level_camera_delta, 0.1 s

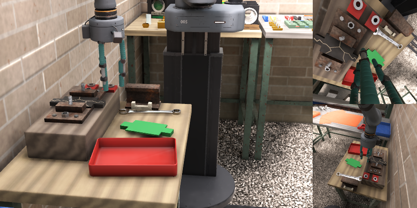R -144 375 1115, 1 100 2, 37 -2 93, 50. Base. Camera 521, 0 37 93, 100 1 0

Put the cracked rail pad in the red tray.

R490498482499516501500 B500500500
